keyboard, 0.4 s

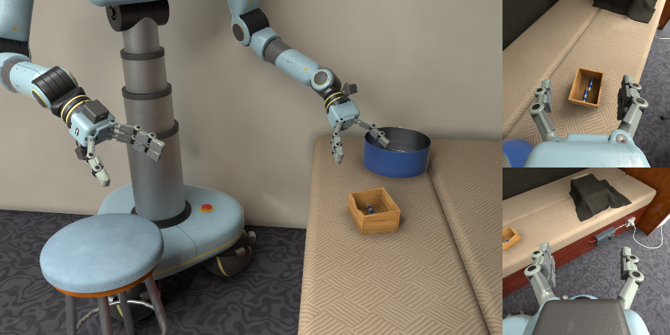R -216 398 804, 71 51 -49, -59 5 -81, 104. L 269 521 1114, 34 54 -77, -94 14 -31, 104. Camera 693, -1 45 89, 100 2 0

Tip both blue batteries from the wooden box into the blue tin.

R> f10 w1 L> f11
